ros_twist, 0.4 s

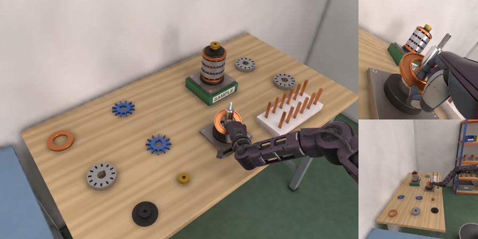R 673 -297 66, 53 -24 -81, 63 -52 57, 9, tips 16 24 91, 15 53 93, 5 38 52, -8 36 47, -18 35 42. Base. Camera 200 287 891, 55 -42 -72, -61 -79 0

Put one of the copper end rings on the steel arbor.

twist: {linear: {x: 0.005, y: -0.004, z: -0.035}, angular: {x: -0.03, y: 0.04, z: -0.03}}
gripper: {position: 0.000}
thumb: {thumb_x: -0.004, thumb_y: -0.001, thumb_z: 0.001}
index: {index_x: 0.000, index_y: 0.000, index_z: 0.000}
middle: {middle_x: 0.000, middle_y: 0.000, middle_z: 0.000}
ring: {ring_x: 0.000, ring_y: 0.000, ring_z: 0.000}
little: {little_x: 0.000, little_y: 0.000, little_z: 0.000}
cmd_vel: {linear: {x: 0.000, y: 0.000}, angular: {z: 0.000}}
